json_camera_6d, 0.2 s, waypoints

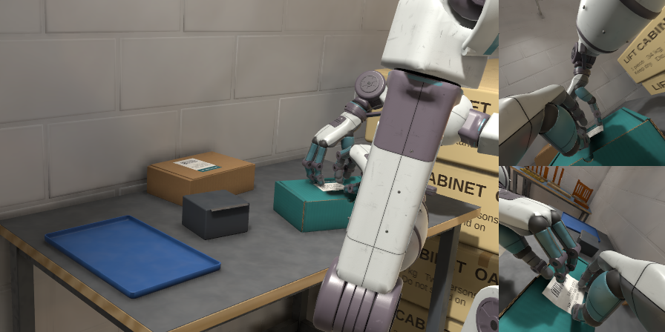R 207 29 1669, -6 96 27, -92 6 -39, 38, tips 23 29 153, 30 88 155, 6 87 154. L 240 35 1592, -34 43 83, 22 90 -38, 17, tips 21 -38 153, 30 -75 155, 6 -76 154. Base. Camera 571, 6 -96 -27
{"right": {"position": [0.207, 0.029, 1.669], "rotation": [0.389, 0.275, -0.879, -0.919, 0.056, -0.390], "gripper": 0.038, "thumb": [0.023, 0.029, 0.153], "index": [0.030, 0.088, 0.155], "middle": [0.006, 0.087, 0.154]}, "left": {"position": [0.240, 0.035, 1.592], "rotation": [0.915, -0.051, 0.399, 0.216, 0.899, -0.380], "gripper": 0.017, "thumb": [0.021, -0.038, 0.153], "index": [0.030, -0.075, 0.155], "middle": [0.006, -0.076, 0.154]}, "base": [0.000, 0.000, 0.000]}

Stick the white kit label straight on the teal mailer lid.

{"right": {"position": [0.208, 0.041, 1.674], "rotation": [0.384, 0.275, -0.882, -0.922, 0.071, -0.380], "gripper": 0.045, "thumb": [0.023, 0.028, 0.154], "index": [0.030, 0.093, 0.156], "middle": [0.006, 0.091, 0.156]}, "left": {"position": [0.248, 0.035, 1.574], "rotation": [0.915, -0.050, 0.400, 0.213, 0.902, -0.374], "gripper": 0.015, "thumb": [0.021, -0.039, 0.153], "index": [0.030, -0.075, 0.155], "middle": [0.006, -0.076, 0.154]}, "base": [0.000, 0.000, 0.000]}
